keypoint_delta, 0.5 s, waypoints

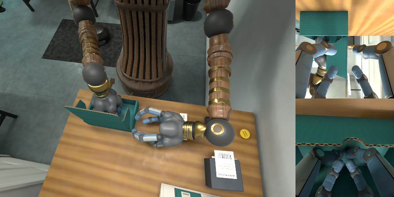R -202 706 200, 1 96 -28, 61 -22 -76, 14, tips 0 -17 179, 18 -1 179, 0 17 179, -17 0 179. L -48 583 124, -87 47 17, 19 63 -76, 57, tips 0 38 179, 38 0 178, 0 -38 179, -38 0 179. Base. Camera 1531, -3 92 39, 100 4 0

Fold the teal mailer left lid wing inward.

R499475500496502508508498492t500492505i499501500m500500500r499500500 L500501500499497503501502496t500500499i500500500m500500500r500500500 B500500500
